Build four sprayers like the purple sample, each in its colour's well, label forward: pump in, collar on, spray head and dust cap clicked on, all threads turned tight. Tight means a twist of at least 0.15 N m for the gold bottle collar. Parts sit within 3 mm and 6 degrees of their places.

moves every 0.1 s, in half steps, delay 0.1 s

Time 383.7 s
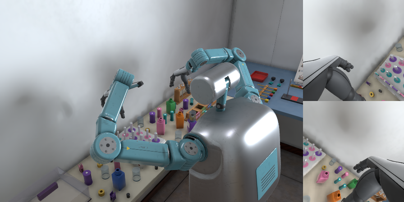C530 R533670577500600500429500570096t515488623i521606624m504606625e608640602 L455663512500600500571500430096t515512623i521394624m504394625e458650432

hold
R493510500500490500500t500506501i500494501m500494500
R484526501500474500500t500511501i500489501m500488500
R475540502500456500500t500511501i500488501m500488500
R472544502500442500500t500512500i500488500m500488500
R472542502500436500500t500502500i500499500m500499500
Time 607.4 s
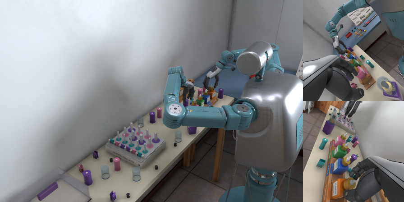C530 R594713662501600500406500465037t515521625i524572625m506573626e687662679 L546694590500600500440500420036t515479624i524428626m506428625e521665505

R500500500500388500500
R499498498500388500500
R499500498500388500500e398500502
R499502498500388500500
R499502498500388500500e400486487
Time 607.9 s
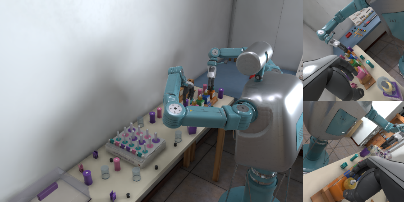C530 R594713662500600500477500403036t515521625i524572625m506573626e666666682 L546694590499600500440500420036t515479624i524428626m506428625e521665505

R500502500501388502500
R498498501503388501500e414490478
R500500500503388501500e423476474
R500500500504388499500e436446468
R500500500503388501500e448432465
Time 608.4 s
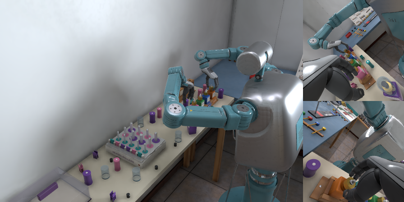C530 R594713662499600499571500429036t515521625i524572625m506573626e643663677 L546695591500600500440500420036t515479624i524428626m506428625e521665505

R501498502502418499500e470444472
R501498502502462499500
R501500502500490500500
hold
Rt500502500m500499500
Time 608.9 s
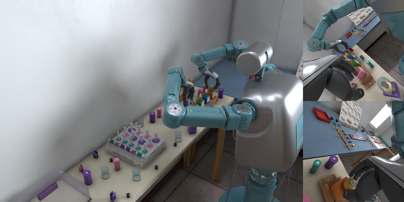C530 R594713662500600500598500480036t515521625i524572625m506573626e636652672 L546694590500600500440500420036t515479624i524428626m506428625e521665505

Rt500506500i500496500m500495500
R497502499500502500500m500495500
R498502501500504500500t500506500i500496500m500495500
R500502500500508500500t500505500i500496500m500495500
R500500500500526500500t500505500i500496500m500495500
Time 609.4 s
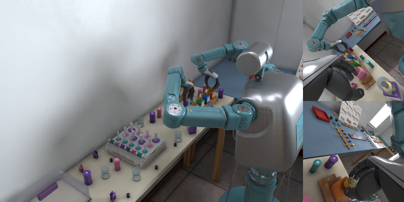C530 R594713662500600500598500478025t515527625i524568625m506567626e636653672 L546694590500600500440500420036t515479624i524428626m506428625e521665505

R500500500500548500500t500499500i500495500m500494500
R500500500500574500500t501506498i500498499m500497498e525504512
R501502502500596500500t502517494i499494498m500493496
R501500502500608500500t504528490i498491497m500490495e558500522
R500500500500610500500t503527490i498489497m499488495
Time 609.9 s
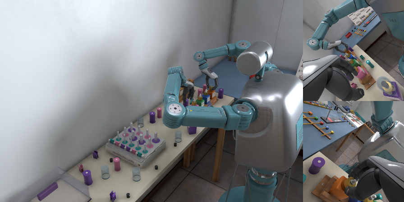C530 R594714662500600500567500426021t515530624i524566625m506565625e641654675 L546694590500600500440500420036t515479624i524428626m506428625e521665505

R500500500500610500500i498488497m499487495
R502500499500612500500i498487496
R503500501500612500500
R500500500500610500500
R500500500500610500500
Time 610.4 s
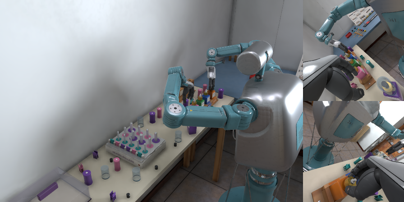C530 R594714662501600500472501404019t515531624i524565625m506564625e664656680 L546694590500600500440500420036t515479624i524428626m506428625e521665505

R500500500500612500500e594498490
R502500499499604503500
R499500498499592503500
R499500498498582501500
R499500498497580499500e521508496
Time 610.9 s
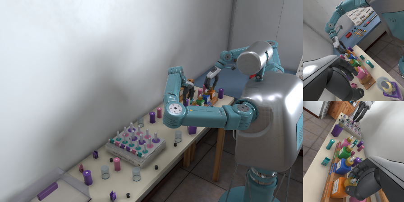C530 R594714662500600501406500465019t515531624i524565625m506564625e685656679 L546694590500600500440500420036t515479624i524428626m506428625e521665505

R500500500499580498500e508518502
R501500502500582500500e496518505
R498500501501588502500e474520512
R498500501501596502500
R498500501500602500500
